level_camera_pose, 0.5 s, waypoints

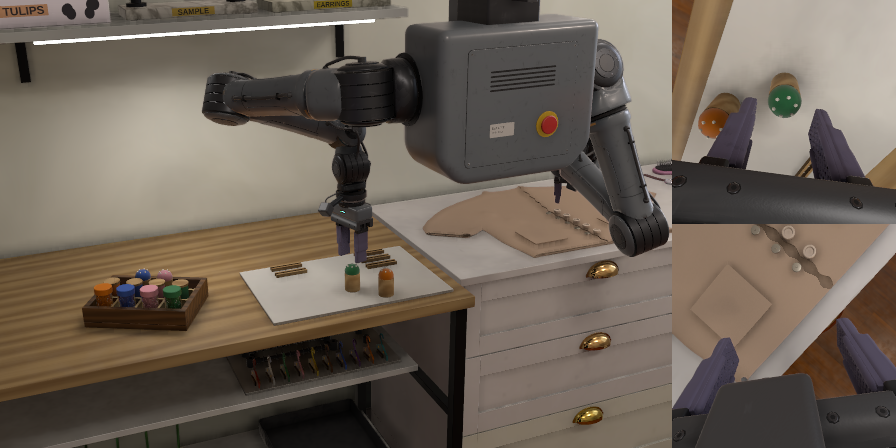R 604 663 1952, 15 88 45, 95 0 -30, 94. L 21 711 1732, 0 100 0, -62 0 79, 50. Camera 812, -1 35 94, 100 2 0
R651666738515588545595500470094 L505678683500600500438500579050

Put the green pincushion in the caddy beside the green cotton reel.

L505688683500600500438500579050
